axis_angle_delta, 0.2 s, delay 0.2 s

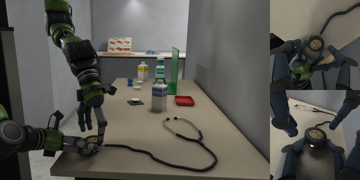R 419 -43 19, 77 59 -25, 64 -71 28, 60, tips 0 -19 145, 12 103 128, -12 13 144. L 419 -39 60, 0 0 -100, 87 -50 0, 73, tips 0 45 146, 12 -46 147, -12 -46 147. Base. Camera 764 -541 344, -38 89 -25, 92 39 1

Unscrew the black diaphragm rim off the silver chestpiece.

right position: 0.0 0.0 0.0; gripper: 4.5; thumb: 0.0 2.0 -0.8; index: 0.0 0.0 0.0; middle: 0.0 -2.2 -1.1
left position: 0.0 0.0 -1.5; rotation: -0.76 -0.65 0.07 0.1; gripper: 5.7; thumb: 0.0 -1.4 -0.2; index: 0.0 1.1 -0.1; middle: 0.0 1.1 -0.1
base: 0.0 0.0 0.0
